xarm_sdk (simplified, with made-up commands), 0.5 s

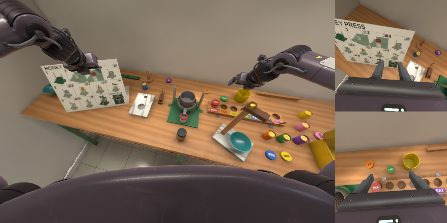R 586 -437 201, 52 -15 -84, -27 -96 0, 101. L 603 337 308, 55 12 -83, 21 -98 0, 39. Base. Camera 126 -3 656, 54 -2 -84, -4 -100 0
right.set_servo_cartesian([585.7, -437.3, 200.5, 179.8, -32.5, -15.6])
right.set_gripper_position(784)
left.set_servo_cartesian([602.7, 336.6, 308.0, -179.8, -34.2, 11.8])
left.set_gripper_position(301)
base.move(0.0, 0.0, 0.0)

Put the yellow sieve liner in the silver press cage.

right.set_servo_cartesian([611.6, -534.3, 136.2, 180.2, -35.2, -15.9])
left.set_servo_cartesian([603.0, 336.3, 308.1, -179.9, -34.2, 11.9])
base.move(0.0, -0.2, 0.0)
